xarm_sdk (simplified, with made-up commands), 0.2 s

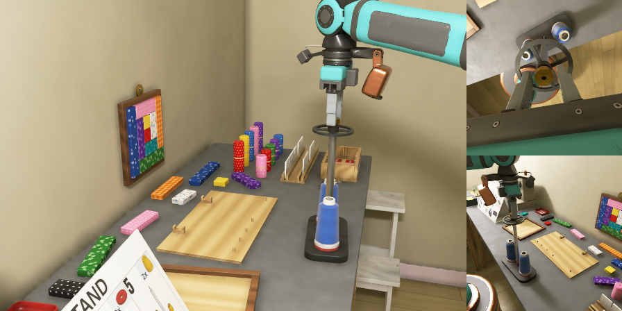R 460 -156 309, 0 0 -100, 17 -98 0, 37. Base. Camera 30 867 572, 54 -78 -31, -82 -57 0
arm.set_servo_cartesian([460.4, -155.6, 309.4, -180.0, -0.2, 9.9])
arm.set_gripper_position(289)
base.move(0.0, 0.0, 0.0)

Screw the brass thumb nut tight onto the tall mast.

arm.set_servo_cartesian([460.3, -154.8, 309.4, -180.2, -0.1, 43.7])
base.move(-0.1, 0.0, 0.0)
